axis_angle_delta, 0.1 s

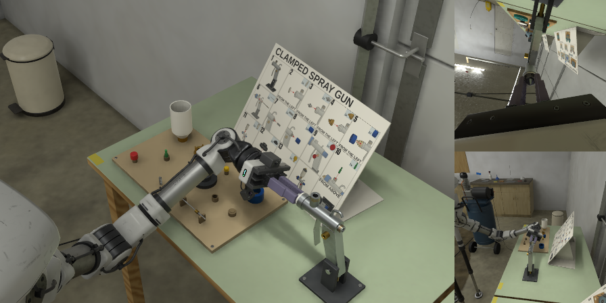R 775 -238 167, -26 -96 0, 87 -24 -42, 18. Base. Camera -18 -603 1030, 63 43 -65, 56 -83 -1

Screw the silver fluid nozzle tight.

position: 0.0 0.0 0.0; rotation: 0.10 0.99 -0.08 0.6; gripper: 0.9
base: 0.0 0.0 0.0
